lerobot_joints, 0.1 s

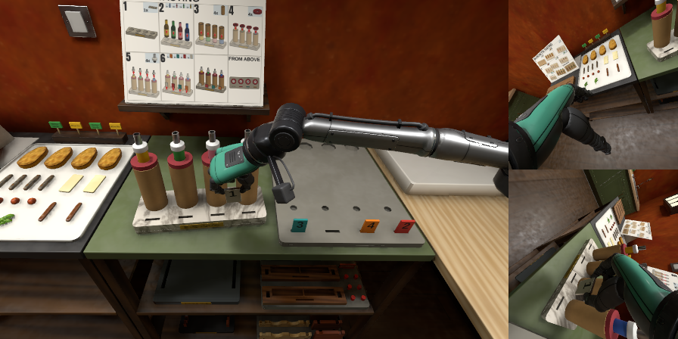R joints 88 60 -89 113 76 -48 -26, 517 -148 154, 36 -18 -91, 29 95 -7, 18, tips 15 24 124, 15 68 125, 6 45 63, -10 43 56, -22 42 51. L joints 79 99 -66 126 78 -62 32, 431 369 242, 0 0 -100, -100 0 0, 96, tips 15 12 123, 21 -106 124, 4 -106 125, -13 -107 122, -28 -104 102. Torso joints 270. Base. Head -22 33. Camera 126 -33 536, 72 -31 -62, -37 -93 4
{"right_j1.pos": 88.4, "right_j2.pos": 60.2, "right_j3.pos": -89.1, "right_j4.pos": 112.9, "right_j5.pos": 76.1, "right_j6.pos": -47.8, "right_j7.pos": -25.5, "right_grip.pos": 18, "right_thumb_x.pos": 14.9, "right_thumb_y.pos": 24.1, "right_thumb_z.pos": 124.1, "right_index_x.pos": 15.0, "right_index_y.pos": 68.3, "right_index_z.pos": 125.3, "right_middle_x.pos": 6.2, "right_middle_y.pos": 44.9, "right_middle_z.pos": 63.0, "right_ring_x.pos": -10.1, "right_ring_y.pos": 42.8, "right_ring_z.pos": 55.8, "right_little_x.pos": -21.8, "right_little_y.pos": 41.7, "right_little_z.pos": 51.0, "left_j1.pos": 78.9, "left_j2.pos": 98.7, "left_j3.pos": -65.8, "left_j4.pos": 126.3, "left_j5.pos": 77.7, "left_j6.pos": -62.5, "left_j7.pos": 32.3, "left_grip.pos": 100, "left_thumb_x.pos": 15.1, "left_thumb_y.pos": 12.0, "left_thumb_z.pos": 123.1, "left_index_x.pos": 21.1, "left_index_y.pos": -105.7, "left_index_z.pos": 124.2, "left_middle_x.pos": 4.0, "left_middle_y.pos": -106.2, "left_middle_z.pos": 125.3, "left_ring_x.pos": -12.5, "left_ring_y.pos": -106.9, "left_ring_z.pos": 121.5, "left_little_x.pos": -28.1, "left_little_y.pos": -104.4, "left_little_z.pos": 102.2, "t1.pos": 270.1, "forward.pos": 0.0, "left.pos": 0.0, "turn_left.pos": 0.0, "pan.pos": -21.6, "tilt.pos": 33.2}

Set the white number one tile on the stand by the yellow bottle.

{"right_j1.pos": 89.1, "right_j2.pos": 50.1, "right_j3.pos": -90.8, "right_j4.pos": 109.8, "right_j5.pos": 65.6, "right_j6.pos": -48.4, "right_j7.pos": -18.2, "right_grip.pos": 2, "right_thumb_x.pos": 16.4, "right_thumb_y.pos": 43.5, "right_thumb_z.pos": 119.0, "right_index_x.pos": 17.7, "right_index_y.pos": 49.7, "right_index_z.pos": 120.1, "right_middle_x.pos": 6.2, "right_middle_y.pos": 45.0, "right_middle_z.pos": 63.0, "right_ring_x.pos": -10.2, "right_ring_y.pos": 43.5, "right_ring_z.pos": 55.5, "right_little_x.pos": -21.3, "right_little_y.pos": 41.1, "right_little_z.pos": 51.7, "left_j1.pos": 78.8, "left_j2.pos": 98.7, "left_j3.pos": -66.0, "left_j4.pos": 126.2, "left_j5.pos": 77.7, "left_j6.pos": -62.3, "left_j7.pos": 32.3, "left_grip.pos": 100, "left_thumb_x.pos": 15.0, "left_thumb_y.pos": 12.0, "left_thumb_z.pos": 123.1, "left_index_x.pos": 21.1, "left_index_y.pos": -105.7, "left_index_z.pos": 124.2, "left_middle_x.pos": 4.0, "left_middle_y.pos": -106.2, "left_middle_z.pos": 125.3, "left_ring_x.pos": -12.5, "left_ring_y.pos": -106.9, "left_ring_z.pos": 121.5, "left_little_x.pos": -28.1, "left_little_y.pos": -104.4, "left_little_z.pos": 102.2, "t1.pos": 270.9, "forward.pos": -0.1, "left.pos": 0.1, "turn_left.pos": 0.0, "pan.pos": -21.4, "tilt.pos": 33.1}
